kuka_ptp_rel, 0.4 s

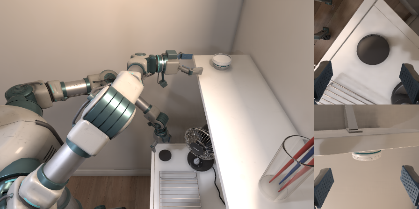R joints 129 -3 -121 78 -130 71 -75, 676 42 1461, 98 -17 -14, 17 99 0, 96. L joints 85 13 -129 63 -76 52 152, 561 119 897, 2 0 -100, 97 24 2, 96. Torso joints 530. Base. Camera 274 -533 1888, 28 68 -68, 92 -39 -2

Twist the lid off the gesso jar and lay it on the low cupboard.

R: PTP_REL {A1 3.62, A2 0.10, A3 0.75, A4 5.97, A5 2.22, A6 3.29, A7 2.67}
L: PTP_REL {A1 4.14, A2 2.53, A3 -0.30, A4 6.68, A5 -0.69, A6 0.75, A7 3.06}
